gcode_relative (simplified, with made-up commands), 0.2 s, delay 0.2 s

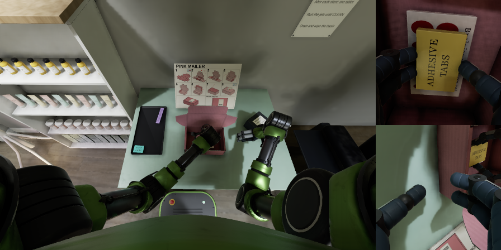R 442 -302 107, 6 63 -77, -3 77 63, 28, tips 0 -23 145, 12 22 146, -12 22 146. L 458 -103 33, 0 0 -100, 100 -1 0, 45, tips 0 31 145, 12 -31 146, -12 -31 146. Base. Head 0 60. Camera 99 -1 861, 50 0 -87, 0 -100 0

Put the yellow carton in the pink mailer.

T1 G91 G1 X0.0 Y0.0 Z0.0 A0.0 B0.0 C0.0 S27.5
T2 G91 G1 X0.0 Y0.0 Z0.0 A0.0 B0.0 C0.0 S54.4
T2 M100 (thumb) 0.0 4.3 0.2
T2 M100 (index) 0.0 -3.2 0.1
T2 M100 (middle) 0.0 -3.2 0.0
